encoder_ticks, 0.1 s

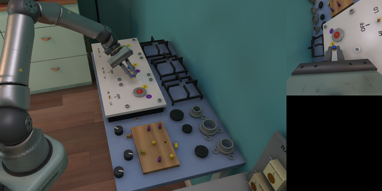R joints -34 54 -41 92 -17 55 -17, 580 -100 118, -11 -72 -68, -56 61 -56, 15. Torso joints 558. Base. Camera -192 -582 854, 63 35 -69, 48 -88 0
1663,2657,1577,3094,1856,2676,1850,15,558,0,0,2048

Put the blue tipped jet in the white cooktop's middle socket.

1692,2703,1621,2974,1844,2780,1707,0,559,0,0,2048
